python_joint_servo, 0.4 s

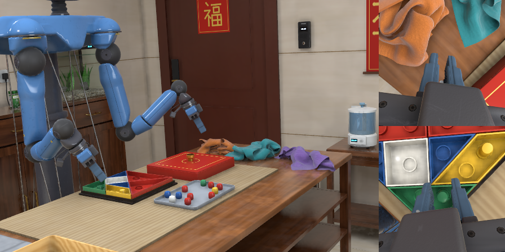R joints 18 -12 132 31 -105 -58, 394 -203 899, 33 41 -85, 78 -62 0, 30. L joints 35 2 130 0 -106 -2, 413 454 952, 36 26 -90, 55 -83 -2, 13. Torso joints 664. Base. Camera 1698 -1468 1386, -57 80 -18, 82 57 -6
right.servo_j([0.315, -0.213, 2.298, 0.533, -1.833, -1.010])
right.gripper.move(0.030)
left.servo_j([0.620, 0.042, 2.266, -0.003, -1.855, -0.041])
left.gripper.move(0.013)
torso.move(0.664)
base.move(0.000, 0.000, 0.000)

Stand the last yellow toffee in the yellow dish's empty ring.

right.servo_j([0.124, -0.037, 2.151, 0.443, -1.750, -0.784])
right.gripper.move(0.034)
